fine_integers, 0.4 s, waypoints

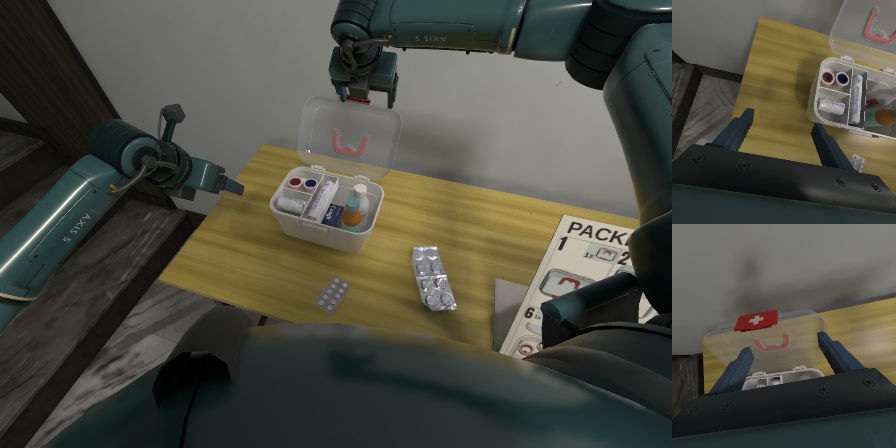R 634 -278 1036, 46 -34 -82, -58 -81 1, 90. L 583 56 941, 46 -35 -82, -60 -80 0, 80. Base. Head -19 51. Camera 101 -25 1348, 59 -21 -78, -33 -94 0
63436,-27791,103605,26955,-8617,8323,8973,58293,5622,94135,26788,-8943,8491,8044,0,0,0,-3342,8935

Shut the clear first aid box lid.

67644,-25718,103958,26543,-9341,8275,8973,59636,11190,94504,26577,-8767,9099,8044,-7,0,1,-3334,8935
